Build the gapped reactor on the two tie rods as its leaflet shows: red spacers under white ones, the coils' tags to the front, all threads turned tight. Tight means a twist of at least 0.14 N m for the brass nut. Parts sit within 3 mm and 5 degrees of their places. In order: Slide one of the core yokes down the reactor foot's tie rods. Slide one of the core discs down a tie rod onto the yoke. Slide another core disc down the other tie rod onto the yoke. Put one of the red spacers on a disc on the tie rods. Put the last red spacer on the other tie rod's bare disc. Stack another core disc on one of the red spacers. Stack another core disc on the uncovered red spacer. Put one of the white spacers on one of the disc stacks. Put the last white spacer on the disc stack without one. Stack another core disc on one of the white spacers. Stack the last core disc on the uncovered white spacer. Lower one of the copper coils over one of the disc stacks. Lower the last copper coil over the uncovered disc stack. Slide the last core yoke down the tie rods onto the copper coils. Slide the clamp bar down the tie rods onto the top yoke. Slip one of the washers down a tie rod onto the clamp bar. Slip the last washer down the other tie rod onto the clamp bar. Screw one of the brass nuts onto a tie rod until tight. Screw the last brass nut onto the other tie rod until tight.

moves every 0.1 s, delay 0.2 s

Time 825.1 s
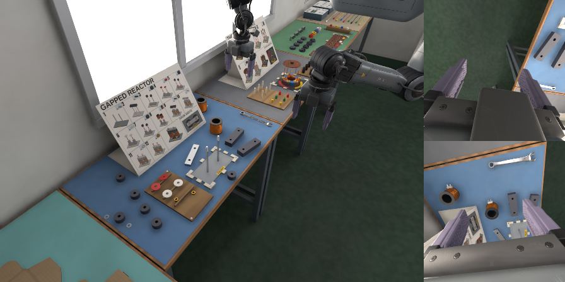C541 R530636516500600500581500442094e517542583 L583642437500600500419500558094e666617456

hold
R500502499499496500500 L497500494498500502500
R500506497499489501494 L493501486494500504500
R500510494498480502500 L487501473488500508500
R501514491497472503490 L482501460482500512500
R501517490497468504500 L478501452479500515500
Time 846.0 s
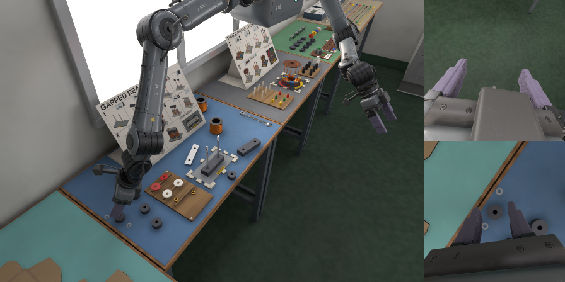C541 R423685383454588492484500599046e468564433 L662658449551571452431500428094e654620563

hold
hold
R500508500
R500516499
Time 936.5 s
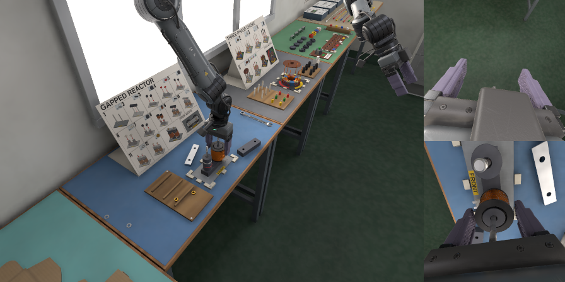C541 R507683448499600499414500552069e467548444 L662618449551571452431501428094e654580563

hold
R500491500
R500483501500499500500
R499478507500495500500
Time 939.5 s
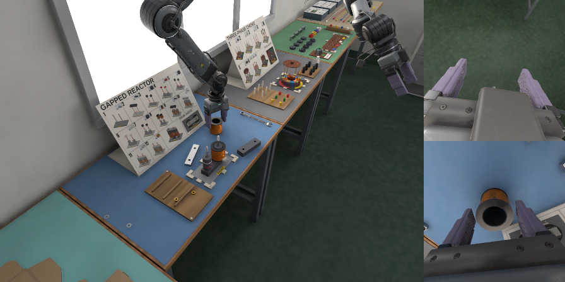C541 R506689497500600500417500444072e466562459 L662618449551571452431501428094e654580563

hold
hold
R500498500
R500490500500500500492
R500480500
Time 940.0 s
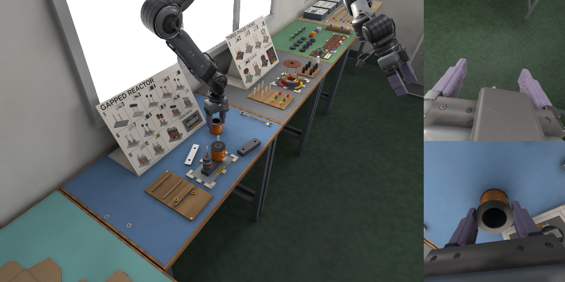C541 R506690497500600500417500444059e466563459 L662618449551571452431501428094e654580563

R499468498500502500500
R499458494500505500500
R498455486500510500500
R497458478500516500500
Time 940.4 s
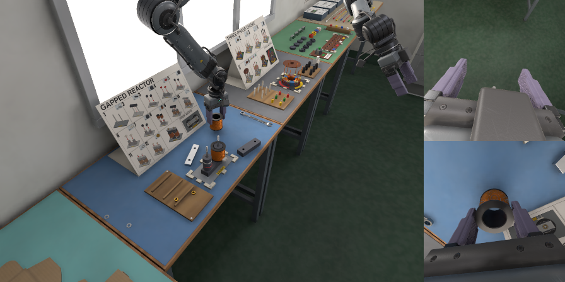C541 R506681496500600500416500445059e464557455 L662618449551571452431501428094e654580563

R495464469500523500500
R495470461500528500500
R494477456500532500500
R494482454500534500500
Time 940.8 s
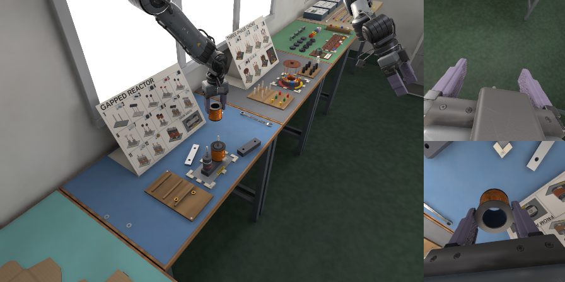C541 R505665489500600500407500462059e462540445 L662618449551571452431501428094e654580563

R493484454500534500500
R493484454500534500500
R493483454500534500500
R494484454499534501500
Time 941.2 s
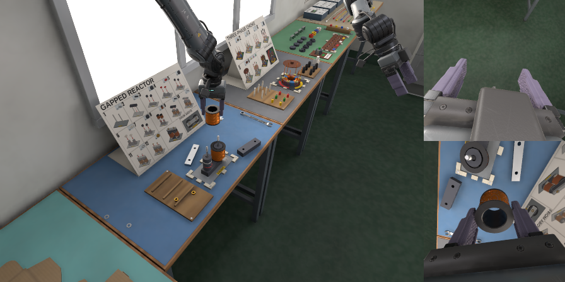C541 R502655470500600500401500511059e465522436 L662618449551571452431501428094e654580563

R494486455500534501500
R494490456500533500500
R494503461499528500500
R496518470499522500500
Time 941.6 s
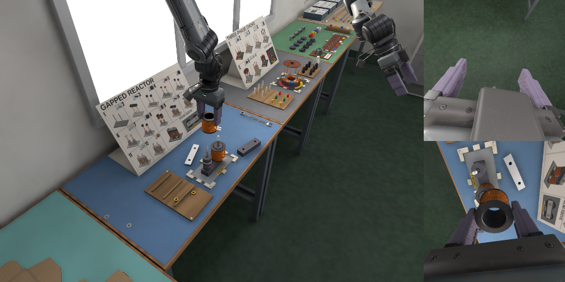C541 R499648449500600500419500559059e468509432 L662618449551571452431501428094e654580563

R498533483500514500500
R499540492500506500500
R500533498
R500521500
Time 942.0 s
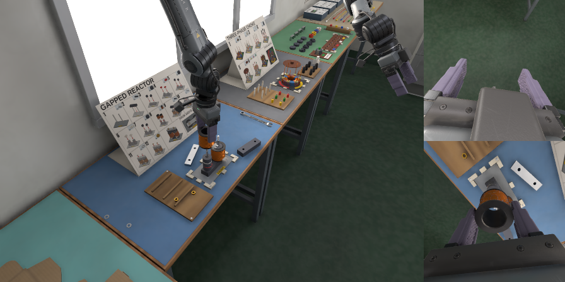C541 R496655433500600500450500586059e467515433 L662618449551571452431501428094e654580563

R500509499
hold
hold
hold
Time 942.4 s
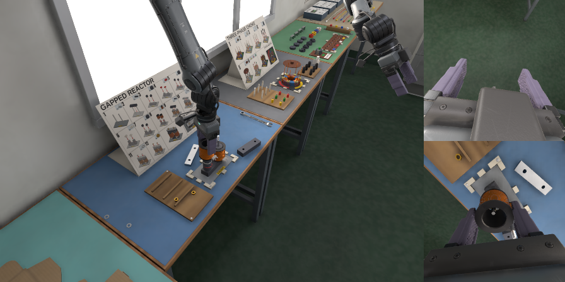C541 R496666433500600500451500587059e466527435 L662618449551571452431501428094e654580563

hold
R500503500
R500507500
R500510500500501500500
R500512499
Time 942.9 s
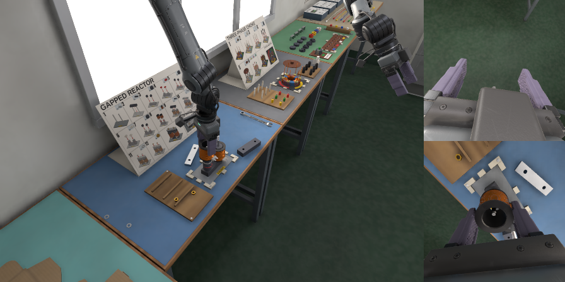C541 R496667433500600500451500587059e466527435 L662618449551571452431501428094e654580563

R500515499
R500518500
R500520501
R499519500
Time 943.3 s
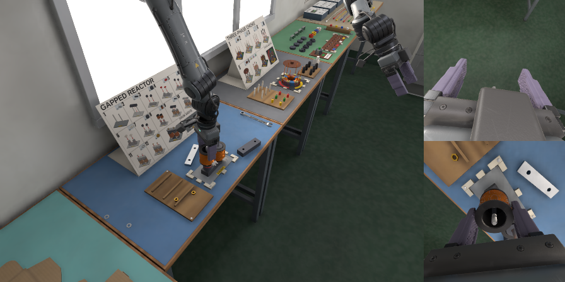C541 R496674433500600500451500587059e466533437 L662618449551571452431501428094e654580563

R499515500
R500511500500500500510
R500505499
hold
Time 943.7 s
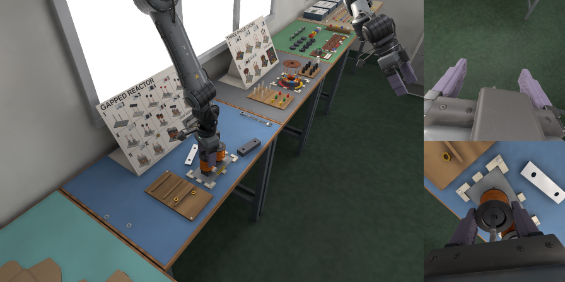C541 R496682433500600500451500587059e467542440 L662618449551571452431501428094e654580563

hold
R500500500
hold
hold
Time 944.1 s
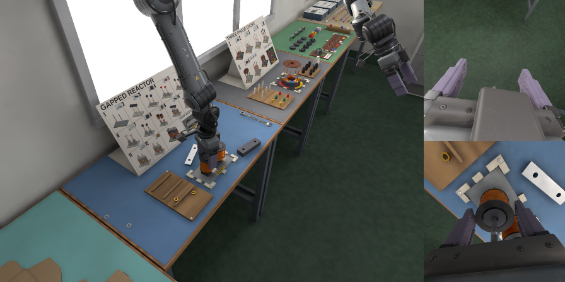C541 R496683433500600500451500587069e467543440 L662618449551571452431501428094e654580563

hold
R500491500
R500480500
R500468500
R502461502500499500497
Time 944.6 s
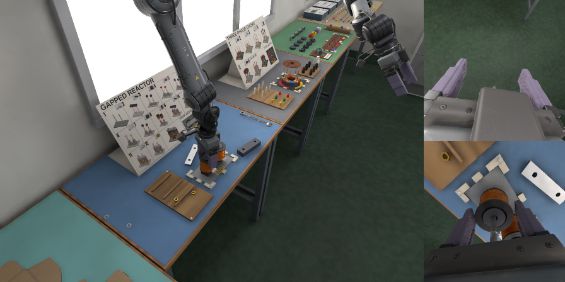C541 R496682433500600500451500587069e467542440 L662618449551571452431501428094e654580563

R507460506
R515465512500498500500
R526480520500496500493
R534495526500495500492
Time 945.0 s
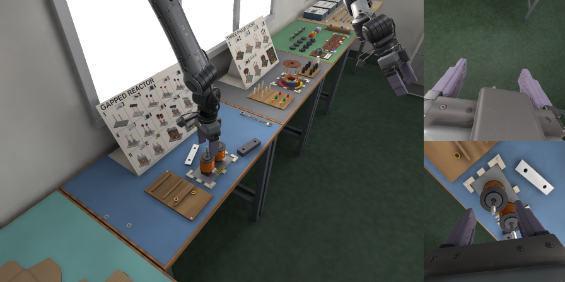C541 R498665434500600500451500587069e466527435 L662618449551571452431500428094e654580563

R538507530501495500500
R539515530501495500496
R540518530500495500500
R539519530500494500495
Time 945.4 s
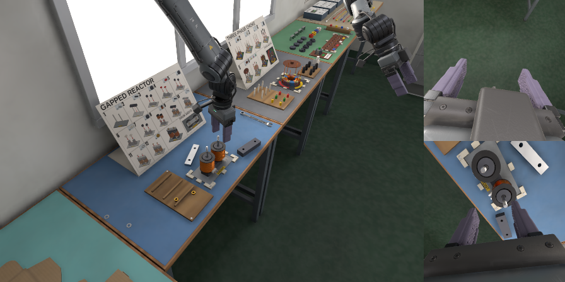C541 R511661444500600500445500584058e467530436 L662618449551571452431501428094e654580563

R538519529500494500500
R537519528500495500500e518542513
R532524524500496500500e519538513
R524528518500497500500
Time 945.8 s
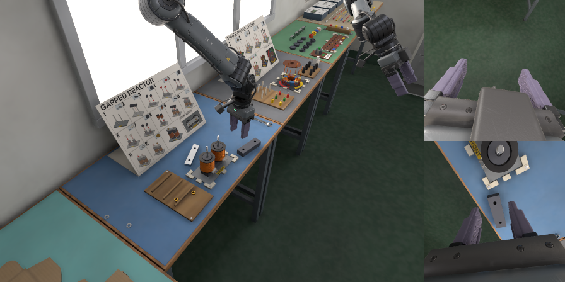C541 R529670457500600500438500578049e471551442 L662618449551571452431501428094e654580563

R512525511
R504519504500499500497
R500510499
hold
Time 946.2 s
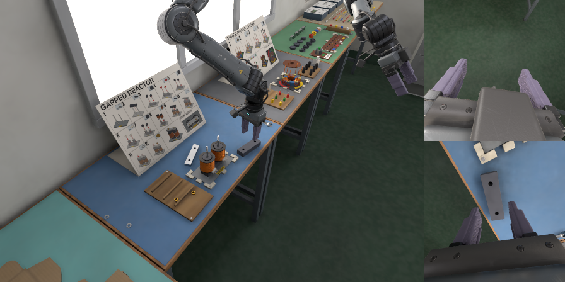C541 R540681466500600500434499575049e478565447 L662618449551571452431501428094e654580563

hold
hold
R500500500
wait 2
R500509500
R500518500
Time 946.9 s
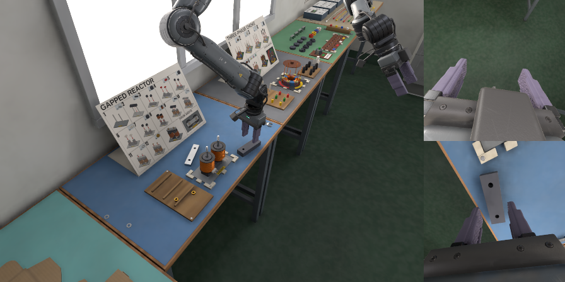C541 R540684466500600500434500575046e479567448 L662618449551571452431501428094e654580563

R501524501
R501526500
R500521500
R499512500
